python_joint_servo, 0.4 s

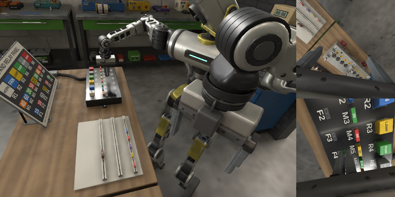R joints 92 130 -111 113 -99 73 -72, 132 -554 72, 0 0 -100, 83 -55 0, 4. L joints 122 37 -99 85 -66 102 -132, 464 192 368, 0 0 -100, 0 100 0, 110. Torso joints 428. Base. Camera 695 229 634, -62 -48 -62, -65 75 8
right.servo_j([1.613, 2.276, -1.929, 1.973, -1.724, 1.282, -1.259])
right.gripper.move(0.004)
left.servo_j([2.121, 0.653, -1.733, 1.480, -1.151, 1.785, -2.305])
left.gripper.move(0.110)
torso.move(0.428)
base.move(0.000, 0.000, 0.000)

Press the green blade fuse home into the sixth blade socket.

right.servo_j([1.621, 2.346, -1.911, 1.690, -1.645, 1.271, -1.625])
right.gripper.move(0.000)
